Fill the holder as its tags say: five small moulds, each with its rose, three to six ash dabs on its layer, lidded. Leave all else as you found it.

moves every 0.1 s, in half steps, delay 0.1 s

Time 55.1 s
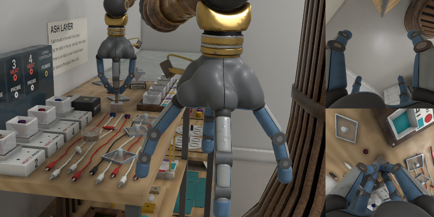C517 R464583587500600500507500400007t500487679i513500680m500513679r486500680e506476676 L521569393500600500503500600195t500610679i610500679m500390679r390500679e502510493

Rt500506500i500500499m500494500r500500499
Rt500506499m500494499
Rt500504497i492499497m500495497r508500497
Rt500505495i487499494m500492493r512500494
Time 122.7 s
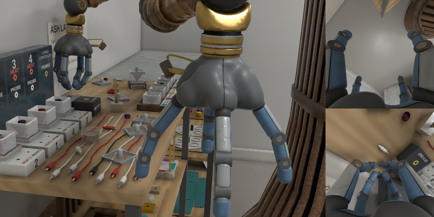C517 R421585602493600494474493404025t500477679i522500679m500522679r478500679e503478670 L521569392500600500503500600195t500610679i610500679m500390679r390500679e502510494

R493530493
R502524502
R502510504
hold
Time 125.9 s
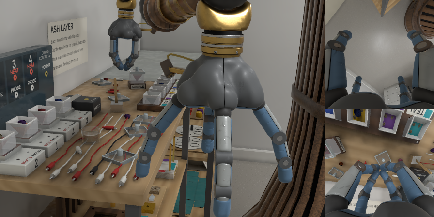C517 R468571631496600499430497428007t500487677i514500676m500513676r487500677e537472706 L522569393500600500503500600195t500610679i610500679m500390679r390500679e502510493

Rt500497502i503500502m500504502r497500502
Rt500499500i500499500m500501500r499500500
R498496498500500500500i499500500m500499500r500500501
R493492495t500498500i501500500m500501500r498500500
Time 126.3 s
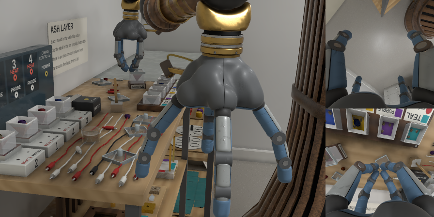C517 R471572631497600500429498430012t500484678i516500678m500516678r485500678e539473707 L521569393500600500503500600195t500610679i610500679m500390679r390500679e502510494

R481494492500502500500t500494501i506500501m500506501r494500501
R464506486500506500500t500492501i509500501m500509501r491500501
R448520479500510500500
R435534475500514498500
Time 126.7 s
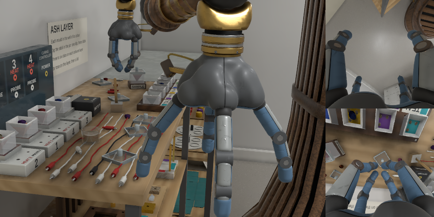C517 R465572629497600500426498432024t500478679i521500679m500521678r479500679e536474704 L522569393500600500503500600195t500610679i610500679m500390679r390500679e502510494

R429542473500518498500e440528442
R429546473500520498500
R433544475502520500500
R446542480502516500500
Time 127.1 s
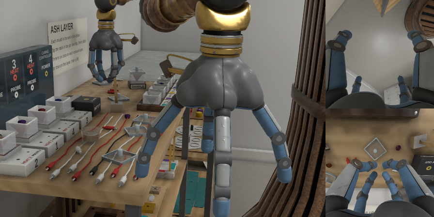C517 R447584622501600500417500445028t500476679i524500679m500524679r476500679e521482689 L521569393500600500503500600195t500610679i610500679m500390679r390500679e502510494

R458536484500512502500
R475528491
R487518495500502502500
R496508498500502502500
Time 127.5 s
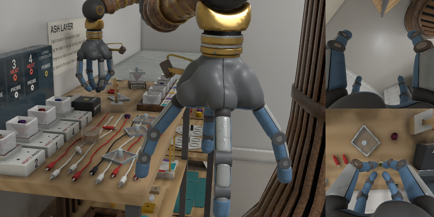C517 R440590620501600500414501449028t500476679i524500679m500524679r476500679e517486683 L521569393500600500503500600195t500610679i610500679m500390679r390500679e502510494

hold
hold
R502516500e495504490
R502532498e494512485
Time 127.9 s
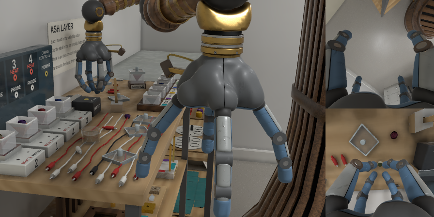C517 R440591620500600500413500450028t500476679i524500679m500524679r476500679e517486682 L522569393500600500503500600195t500610679i610500679m500390679r390500679e502510493

R504536498e496518482
R502530498t500503500i497500500m500497500r503500500
R502516500t500505500i495500500m500495500r506500500
Rt500505500i495500500
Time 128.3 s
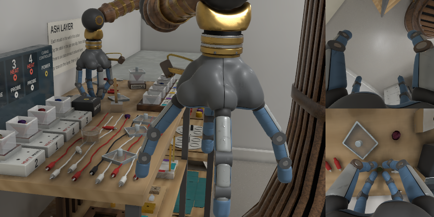C517 R440599619500600500413500450026t500478679i523500679m500523679r477500679e516489679 L521569393500600500503500600195t500610679i610500679m500390679r390500679e502510494

R502500502t500505500i494500500m500495500r506500500
Rt500505500i494500500m500495500r505500500
Rt500501499i498500499m500498499r503500499
Rt500504497i494500496m500494496r507500496
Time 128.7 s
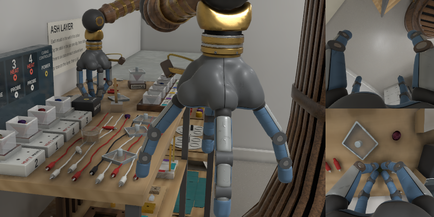C517 R440599619500600500413500450017t500483680i518500680m500519680r482500680e516490679 L522569393500600500503500600195t500610679i610500679m500390679r390500679e502510494

R502498502r507500495
R506486503r506500496
R511474505t500503498
R523472512r505499498
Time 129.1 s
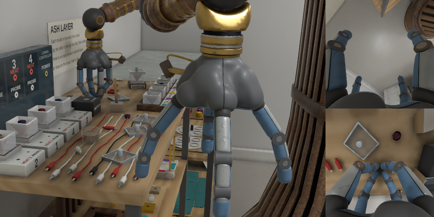C517 R440597620500600500413500450016t500483678i518500679m500518678r483500678e517489680 L521569393500600500503500600195t500610679i610500679m500390679r390500679e502510494

R536480520
R541490524
R541498524e525496528
R534504520e518496518
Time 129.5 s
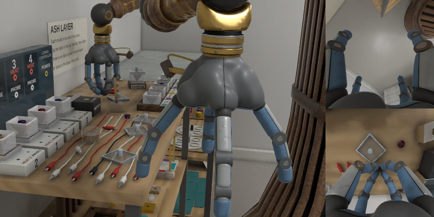C517 R448594624500600500413500450016t500483678i517500678m500518678r483500679e522488687 L522569393500600500503500600195t500610679i610500679m500390679r390500679e502510493

R524506514
R513506505
hold
R502498500
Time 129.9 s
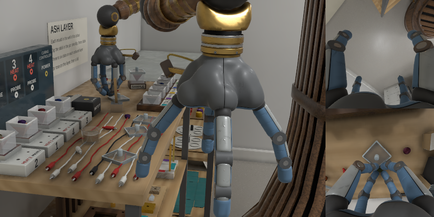C517 R452595626500600500413500450015t500483678i517500678m500518678r484500679e526488690 L522569393500600500503500600195t500610679i610500679m500390679r390500679e502510494

hold
hold
R502504500
R502508502
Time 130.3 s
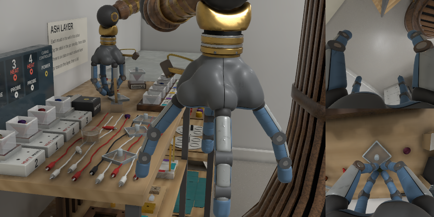C517 R452595626500600500413500450015t500483678i517500678m500518678r484500679e526488690 L522569393500600500503500600195t500610679i610500679m500390679r390500679e502510494

R502506500
Rt500502499i497501498m499497499r503499498
Rt500501500i499500500m500499500r501500500
Rt500499500i501500500m500501500r499500500
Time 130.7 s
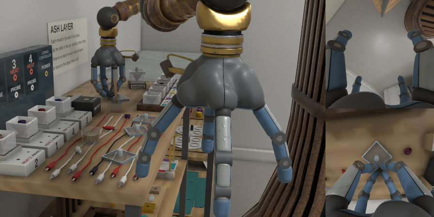C517 R452597626500600500413500450016t500483678i517500678m500518678r483500679e526489690 L521569393500600500503500600195t500610679i610500679m500390679r390500679e502510494

Rt500499500i501500500m500501500r499500500
Rt500498500i502500500m500502500r498500500
Rt500497500i503500500m500503500r497500500
Rt500495500i505500500m500505500r494500500
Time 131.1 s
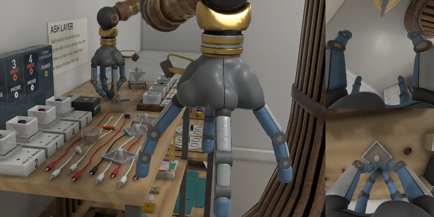C517 R452596626500600500413500450019t500481678i519500679m500520678r481500679e526489690 L522569393500600500503500600195t500610679i610500679m500390679r390500679e502510494

Rm500504500
Rt500497500
Ri502500500r498500500
hold
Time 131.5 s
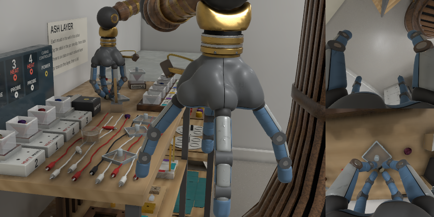C517 R452596626500600500413500450028t500476678i524500679m500524678r476500679e526489690 L522569393500600500503500600195t500610679i610500679m500390679r390500679e502510494

R496498496
R487500491
R483500490m500501500
R485498490
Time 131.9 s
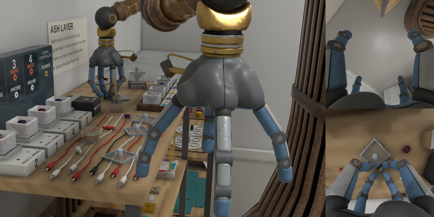C517 R450597625500600500413500450029t500476678i524500679m500524678r476500679e525489689 L522569393500600500503500600195t500610679i610500679m500390679r390500679e502510494

R485498490
R485498490
R485494490
R487490491
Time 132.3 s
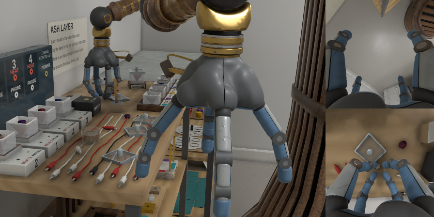C517 R446596623500600500413500450029t500476678i524500679m500525678r476500679e522489685 L521569393500600500503500600195t500610679i610500679m500390679r390500679e502510494

R487492493
R487494491
R489496491
R489494491
